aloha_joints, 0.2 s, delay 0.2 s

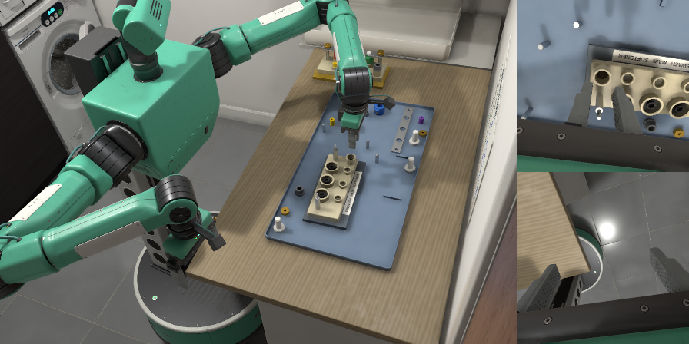R joints 140 71 -120 120 -68 98 -134, 440 -372 246, 0 0 -100, 0 -100 0, 110. L joints 105 48 -102 109 -80 86 -113, 553 222 128, 0 -1 -100, 14 -99 1, 25. Torso joints 578. Base. Camera 956 -796 1161, -42 56 -72, 86 49 -12
[1.834, 0.832, -1.773, 1.894, -1.404, 1.502, -1.966, 0.23, 2.446, 1.241, -2.089, 2.093, -1.186, 1.718, -2.334, 1.00, 0.578, 0.000, 0.000, 0.000]

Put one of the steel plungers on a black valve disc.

[1.762, 0.862, -1.825, 1.739, -1.467, 1.437, -2.149, 0.23, 2.445, 1.243, -2.091, 2.096, -1.189, 1.716, -2.333, 1.00, 0.579, 0.000, 0.000, 0.000]
